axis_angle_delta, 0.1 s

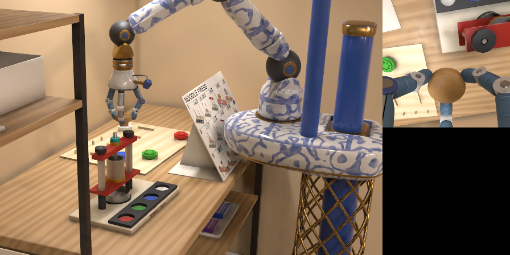R 474 318 219, -1 0 -100, 67 74 -1, 43, tips 0 -30 146, 26 15 146, -25 15 146. Base. Camera -263 1782 725, 32 -90 -31, -94 -34 3

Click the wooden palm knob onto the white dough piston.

position: -0.5 3.9 3.3; rotation: 0.11 -0.06 0.99 2.3; gripper: 2.9; thumb: 0.0 1.0 -0.3; index: -1.3 -0.7 -0.5; middle: 1.3 -0.7 -0.5
base: 0.0 0.0 0.0
